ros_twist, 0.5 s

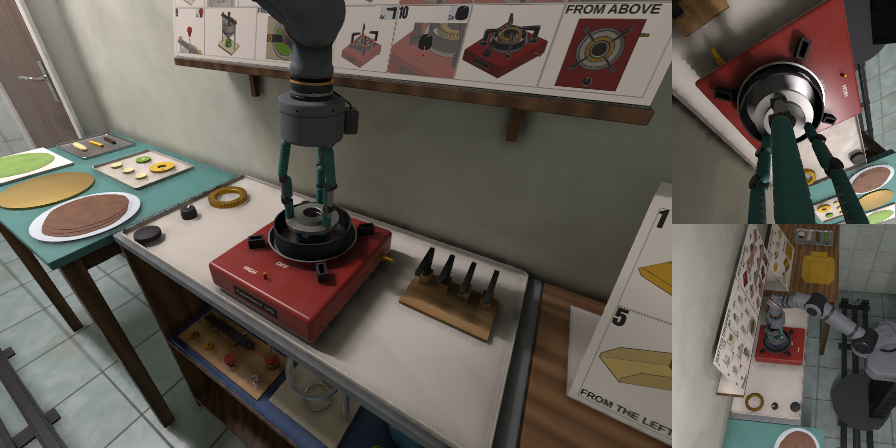R 634 -60 135, -1 4 -100, -96 -26 0, 66. Base. Camera 250 -372 434, 69 46 -56, 56 -83 0

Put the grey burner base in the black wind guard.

twist: {linear: {x: -0.001, y: -0.001, z: -0.032}, angular: {x: -0.02, y: -0.04, z: 0.00}}
gripper: {position: 0.057}
cmd_vel: {linear: {x: 0.000, y: 0.000}, angular: {z: 0.000}}
